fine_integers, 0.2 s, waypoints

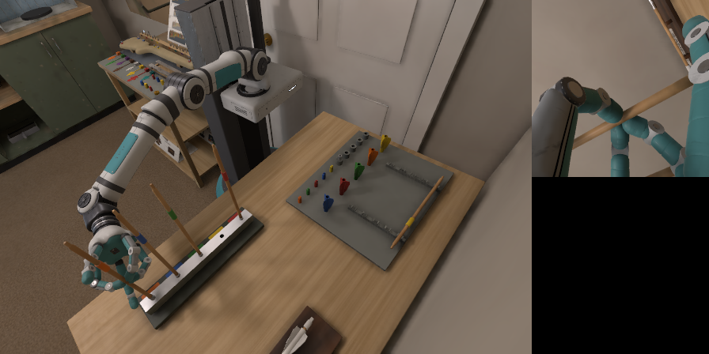R 445 -783 178, 97 -22 -4, 22 98 -1, 4, tips 0 -10 131, 89 -29 145, 5 8 131, -6 8 132, -90 -29 145. Base. Camera 837 -693 718, -49 42 -76, 74 66 -11
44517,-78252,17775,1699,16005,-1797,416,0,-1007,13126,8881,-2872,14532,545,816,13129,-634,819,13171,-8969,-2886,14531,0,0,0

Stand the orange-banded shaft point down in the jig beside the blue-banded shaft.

44583,-78181,17448,1693,16000,-1803,0,0,93,12226,8875,-2863,14538,145,-84,12429,66,-181,12271,-8963,-2880,14537,2,2,-2
